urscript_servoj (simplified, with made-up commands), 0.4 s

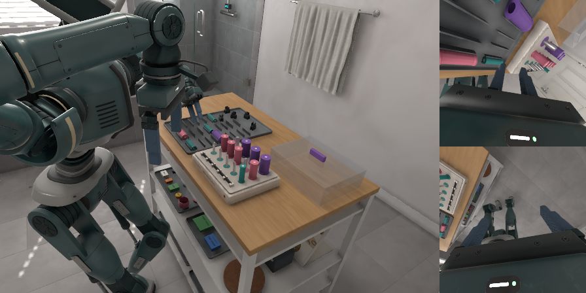R joints 147 52 -115 112 -51 98 -125, 349 -227 379, 0 0 -100, 0 -100 0, 110. L joints 90 127 -111 126 121 -50 38, 256 393 114, 44 -54 -72, 69 -30 65, 30. Torso joints 407. Base. Camera 518 -667 662, -12 84 -53, 98 18 5
right: servoj([2.5682, 0.9036, -2.0066, 1.9543, -0.8923, 1.7188, -2.1745])
right: rq_move(0)
left: servoj([1.5677, 2.2146, -1.9346, 2.1905, 2.1195, -0.8808, 0.6627])
left: rq_move(186)
set_torso([0.407])
set_base([0.000, 0.000, 0.0000])

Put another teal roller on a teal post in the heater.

right: servoj([2.5675, 0.9044, -2.0073, 1.9569, -0.8937, 1.7169, -2.1735])
left: servoj([1.5166, 2.3325, -1.9781, 2.1019, 2.2299, -0.9529, 0.7178])
set_torso([0.408])
